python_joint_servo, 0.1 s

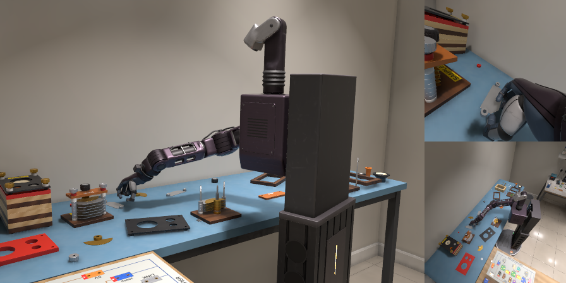R joints 66 6 -89 72 30 -54 90, 581 137 26, 5 34 -94, 100 0 5, 16, tips 13 19 90, 14 60 91, 5 36 62, -8 33 55, -18 32 50. Torso joints 646. Base. Camera -533 985 455, 63 -76 -15, -77 -64 1
arm.servo_j([1.157, 0.096, -1.556, 1.260, 0.524, -0.938, 1.569])
arm.gripper.move(0.016)
arm.move_thumb(0.013, 0.019, 0.090)
arm.move_index(0.014, 0.060, 0.091)
arm.move_middle(0.005, 0.036, 0.062)
arm.move_ring(-0.008, 0.033, 0.055)
arm.move_little(-0.018, 0.032, 0.050)
torso.move(0.646)
base.move(0.000, 0.000, 0.000)

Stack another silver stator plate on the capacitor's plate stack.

arm.servo_j([1.124, 0.043, -1.561, 1.174, 0.492, -0.899, 1.570])
arm.move_thumb(0.014, 0.019, 0.090)
